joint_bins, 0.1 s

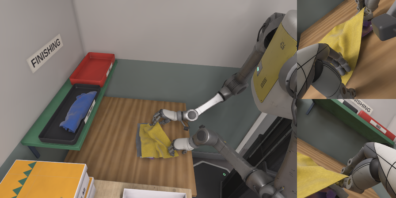R joints 2 16 -47 70 -105 -31 134, 526 -40 60, 63 20 -75, 75 12 66, 0, tips 17 41 135, 25 54 136, 6 53 135, -11 51 131. L joints -15 13 -52 98 -35 -61 73, 342 76 18, -3 -8 -100, -98 -18 4, 40, tips 14 -23 134, 25 -79 135, 7 -79 135, -12 -79 131. Torso joints 938. Base. Camera 363 647 885, 22 -71 -66, -94 -33 4

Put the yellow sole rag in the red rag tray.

123 126 135 135 138 136 111 0 128 128 128 128 128 128 128 128 128 128 128 128 128 128 128 128 128 128 128 101 128 128 128 128 128 128 128 128 128 128 128 128 128 128 128 128
